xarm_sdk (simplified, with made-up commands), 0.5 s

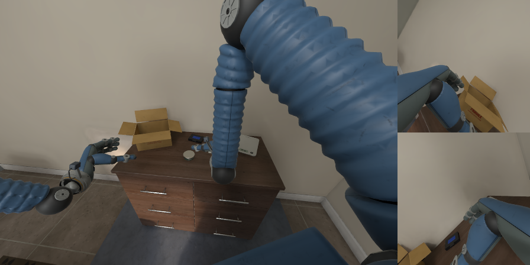R 674 -223 167, 84 32 -43, 35 -94 -1, 141, tips 27 -9 198, 37 158 199, 7 158 200, -22 159 194. L 730 228 170, 59 -74 -32, -80 -58 -12, 141, tips 26 9 198, 37 -158 199, 7 -158 199, -22 -159 194. Camera 105 -21 633, 80 -22 -55, -26 -97 0
right.set_servo_cartesian([673.8, -223.5, 167.4, -178.3, -64.5, 19.1])
right.set_gripper_position(781)
right.move_thumb(26.6, -8.9, 197.7)
right.move_index(37.0, 157.9, 199.3)
right.move_middle(7.1, 158.3, 199.5)
right.move_ring(-22.0, 159.3, 193.7)
left.set_servo_cartesian([730.0, 228.1, 169.8, -159.5, -70.0, -73.5])
left.set_gripper_position(781)
left.move_thumb(26.4, 8.8, 197.9)
left.move_index(37.0, -158.2, 199.5)
left.move_middle(7.1, -158.2, 199.5)
left.move_ring(-22.0, -159.5, 193.6)

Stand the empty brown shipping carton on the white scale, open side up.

right.set_servo_cartesian([690.1, -77.6, 142.9, -179.0, -74.4, 17.7])
right.set_gripper_position(782)
right.move_thumb(26.5, -9.4, 198.0)
right.move_index(37.0, 158.1, 199.0)
right.move_middle(7.0, 158.1, 199.5)
right.move_ring(-22.0, 159.1, 193.7)
left.set_servo_cartesian([753.3, 247.5, 120.6, -162.7, -79.8, -73.8])
left.set_gripper_position(777)
left.move_thumb(26.8, 8.4, 197.7)
left.move_index(37.0, -158.0, 199.0)
left.move_middle(7.1, -157.9, 199.5)
left.move_ring(-22.0, -159.3, 193.7)
